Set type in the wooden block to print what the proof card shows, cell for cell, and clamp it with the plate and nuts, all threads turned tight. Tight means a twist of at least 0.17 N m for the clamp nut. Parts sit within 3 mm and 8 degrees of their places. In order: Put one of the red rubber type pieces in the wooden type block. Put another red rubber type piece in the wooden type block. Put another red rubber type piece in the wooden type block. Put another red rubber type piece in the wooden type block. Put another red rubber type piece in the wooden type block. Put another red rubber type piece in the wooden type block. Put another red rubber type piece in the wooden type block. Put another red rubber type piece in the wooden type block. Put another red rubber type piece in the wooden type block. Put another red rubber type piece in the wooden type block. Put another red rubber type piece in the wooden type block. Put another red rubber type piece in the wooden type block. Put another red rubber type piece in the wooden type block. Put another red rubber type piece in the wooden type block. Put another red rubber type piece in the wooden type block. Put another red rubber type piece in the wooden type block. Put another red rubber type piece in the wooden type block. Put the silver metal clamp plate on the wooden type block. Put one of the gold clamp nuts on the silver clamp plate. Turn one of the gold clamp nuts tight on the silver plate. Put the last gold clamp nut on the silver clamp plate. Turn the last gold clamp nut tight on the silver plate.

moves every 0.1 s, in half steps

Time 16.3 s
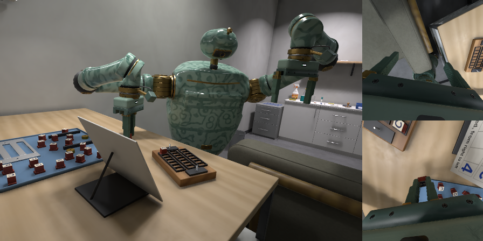C514 R464558408497600500465499406017e410520449 L591524411500600501402500481110e642483460

R612494471498590514500
R607506474500582514500e594496393
R598514479500568510500e588498415
R575516484499546504500e568502444
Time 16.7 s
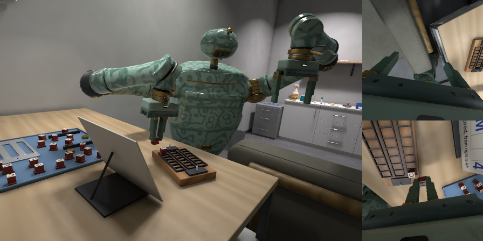C514 R486559402488599505419493442017e428520427 L591524411500600501402500481110e642483460

R550514490500526500500e542504468
R525508494
R508504499500504500500
hold
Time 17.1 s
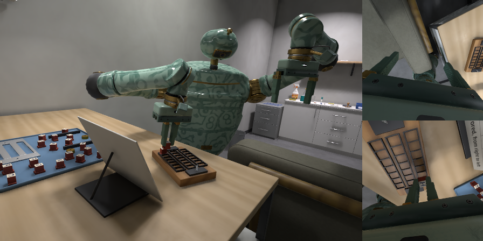C514 R493561400489599507413493452017e434520422 L591524411500600501402500481110e642483460

hold
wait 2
R498498502
hold
hold
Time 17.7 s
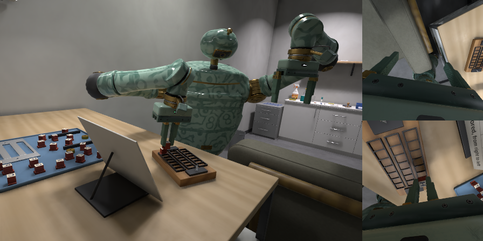C514 R493561401488599507413493452017e434520422 L591524411500600501402500481110e642483460

hold
R500500502
R500506502
R498518502
R498528502
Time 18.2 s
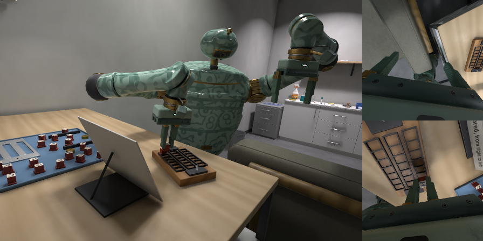C514 R493563401488599507413493452017e434521422 L591524411500600501402500481110e642483460

R500524502
R500512502
R502504500
R504504501498500498500
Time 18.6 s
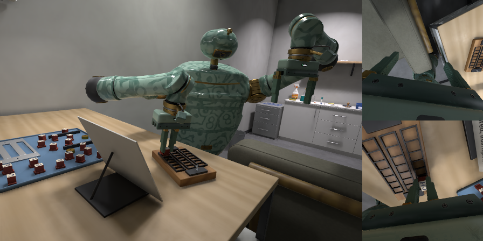C514 R493566401488599506413493452017e433523423 L591524411500600501402500481110e642483460

R502508500494500487500
R497510504490500476500
R495510503491500480500
hold
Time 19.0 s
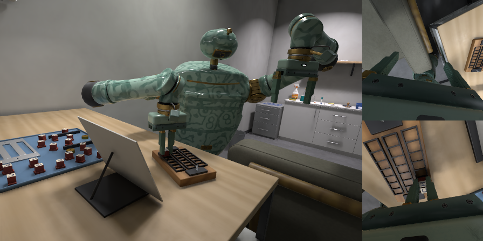C514 R493568401501600500412501452017e428528427 L591524411500600501402500481110e642483460

hold
hold
R500500502500500500510
R500500502500500500508
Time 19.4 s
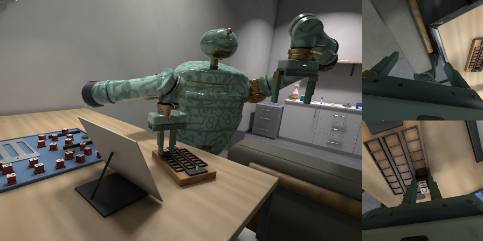C514 R493568401500600501412501452027e428528427 L591524411500600501402500481110e642483460

hold
R500498500
R500494500
R500480502500498500500
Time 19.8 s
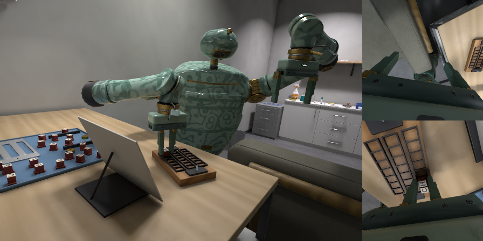C514 R493568401500600501412501452025e428528427 L591524411500600501402500481110e642483460

R494466501500492500500
R469464501500466500500
R441472501500438500500
R423484502500418500500
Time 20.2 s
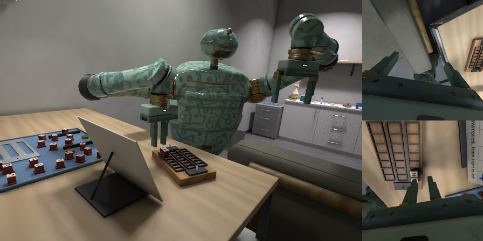C514 R484561401500600501431501427025e424523431 L591524411500600501402500481110e642483460

R417494503500410502500
R417498503500406502500
R417498503502406500500
R415498503502406500500
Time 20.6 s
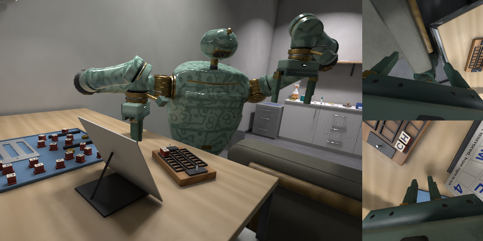C514 R467561402500600501492501400025e413520443 L591524411500600501402500481110e642483460

R415498503500408502500
R415498503500406502500
R417500503500406502500
R419504501502408500500
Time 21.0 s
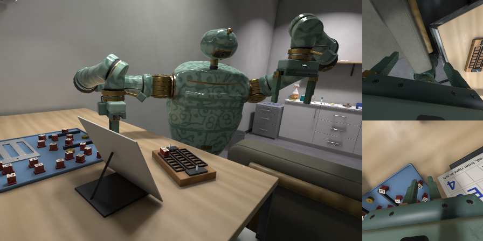C514 R449561402500600500556500417025e406520456 L591524411500600501402500481110e642483460

R425510500502416500500
R449524500500440500500
R476532500500466500500
R492524499
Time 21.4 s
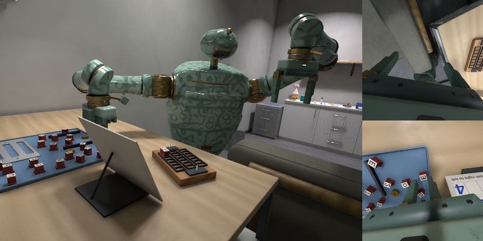C514 R440566402501600501583500444025e404522463 L591524411500600501402500481110e642483460

hold
R502500500500500500500
R502498502
R502500502
R504508503500498500500
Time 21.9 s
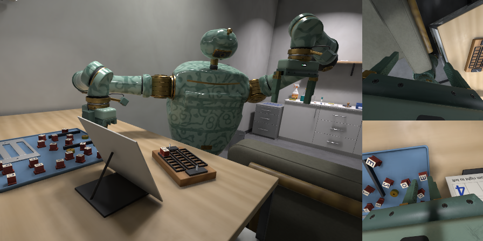C514 R440567402501600501583500444025e404522463 L591524411500600501402500481110e642483460

R505516505
R503524505500498500500
R500526502
R500520500
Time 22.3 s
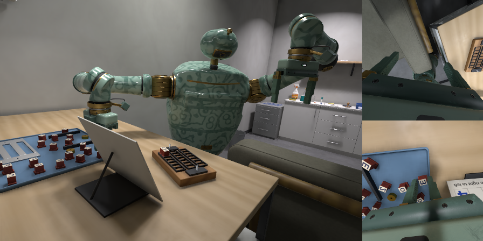C514 R441572402500600501584500445025e404522463 L591524411500600501402500481110e642483460

R500510500
hold
hold
R500498502500500500488
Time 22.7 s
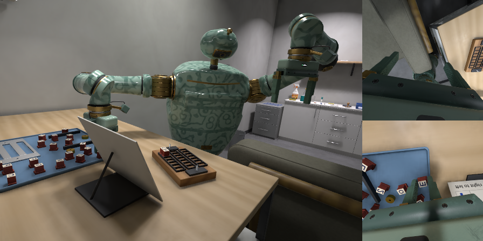C514 R441573402501600501584500445025e404523463 L591524411500600501402500481110e642483460

hold
hold
hold
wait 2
R500478502
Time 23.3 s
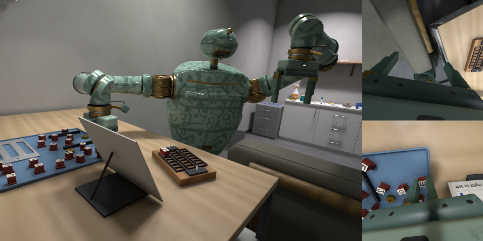C514 R441573402500600501584500445017e404523463 L591524411500600501402500481110e642483460

R504458501500504500500
R525442498498526500500
R550438494498552500500
R572446491498576500500
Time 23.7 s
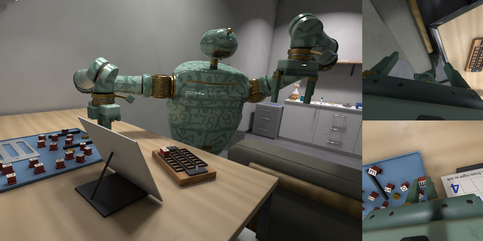C514 R446562402501600500572499430017e405521459 L591524411500600501402500481110e642483460

R584464491498590500500
R584482491496596501500
R582492493495598505500e534490439
R578498492495596507500
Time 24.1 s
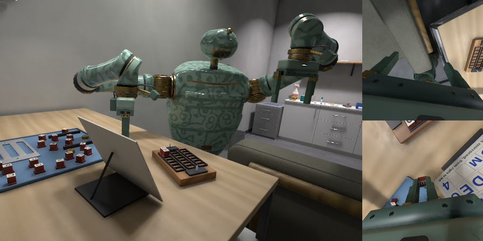C514 R463557400497600498512499401017e412519446 L591524411500600501402500481110e642483460

R578498492495598507500
R578500494497598508500
R580500494497596508500
R586506495499592506500e569504434
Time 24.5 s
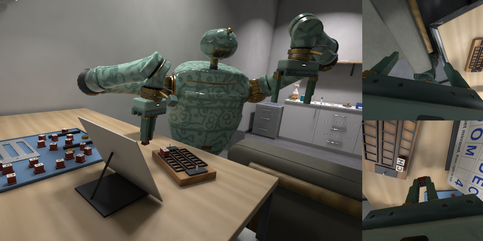C514 R479557398490599501445495416017e424519431 L591524411500600501402500481110e642483460

R588512496499584506500e572500441
R571516497499562504500e560498457
R551516498500538500500e541504472
R526508500500518498500
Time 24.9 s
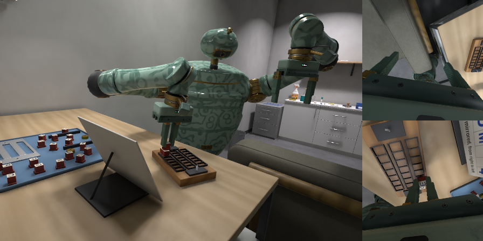C514 R494560396488599506414493450017e436519421 L591524411500600501402500481110e642483460

hold
R500498500
hold
hold
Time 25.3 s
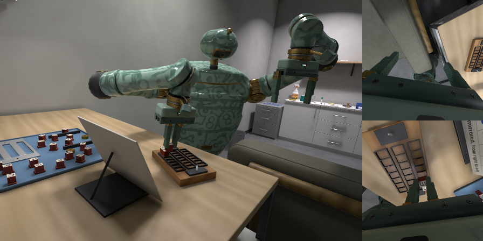C514 R496561396489599507413494452017e437519420 L591524411500600501402500481110e642483460

R498502502
R497506504
R497518504
R500526502
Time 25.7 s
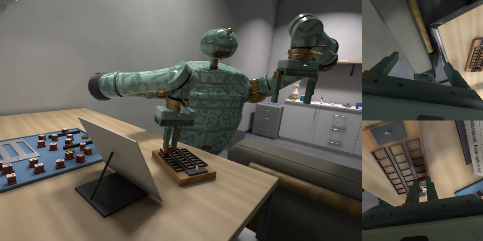C514 R495563397489599507413494452017e437521421 L591524411500600501402500481110e642483460

R500522500
R500512502
R502506502
R504504501498500498500
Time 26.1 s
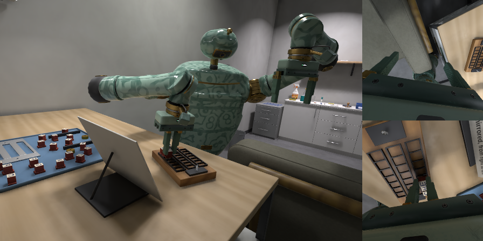C514 R495566397489599507413494452017e436523421 L591524411500600501402500481110e642483460

R502508500494500487500
R498512502490500476500
R496512501491500480500
R498506502
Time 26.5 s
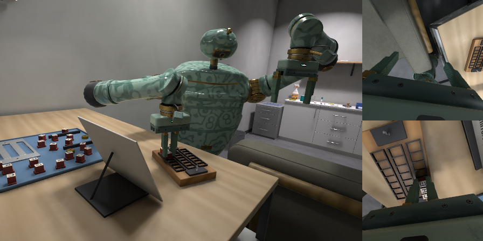C514 R495568396501600501412501452017e431528425 L591524411500600501402500481110e642483460

hold
hold
R500498502500500500510
R500498500500500500508
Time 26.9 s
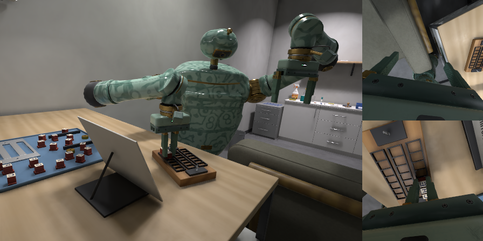C514 R495568397501600501412501452027e431528425 L591524411500600501402500481110e642483460

hold
hold
R500496502
R499478504500502500500
R493460505500510500500
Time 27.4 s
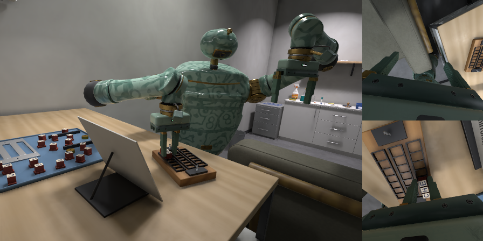C514 R495566397501600501412501452025e431527425 L591524411500600501402500481110e642483460

R468462513500542500500
R439476525500576500500
R422490532500596500500
R418498532500600500500
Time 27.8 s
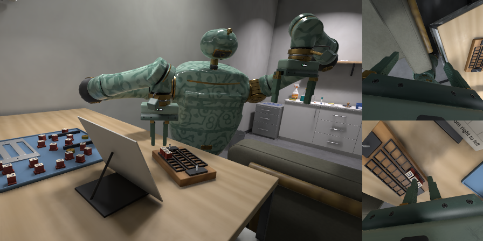C514 R484561401501600500400501497025e422526432 L591524411500600501402500481110e642483460

R420500532500600502500
R420500534502600502500
R420500534502602500500
R420500534500602500500
